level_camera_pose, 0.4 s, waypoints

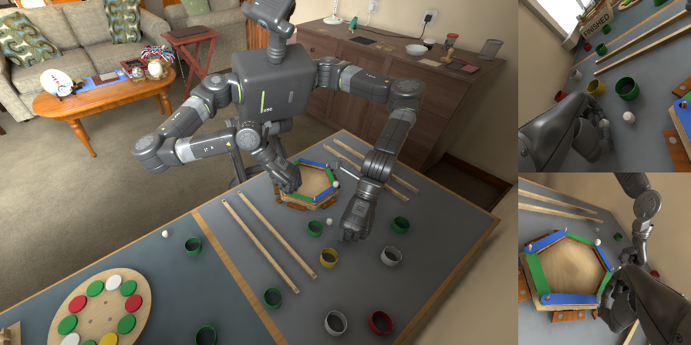R 69 589 519, 2 100 -2, 93 -2 -36, 0, tips 17 39 105, 19 52 106, 6 43 74, -10 40 66, -21 39 60. L 228 637 381, 1 100 0, 52 0 85, 5, tips 18 -32 107, 18 -60 108, 7 -44 67, -10 -42 59, -21 -40 54. Base. Camera 637, -2 70 71, 100 3 0
R517647380502600498593498464000t500500500i500500500m500500500r500500500l500500500 L557659345501600500552500585005t500500500i500500500m500500500r500500500l500500500 B500500500

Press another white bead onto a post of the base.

R517651380500600499593499464000t500498501i499500502 L557659345500600500552500585002t500498498i500504497m500500501
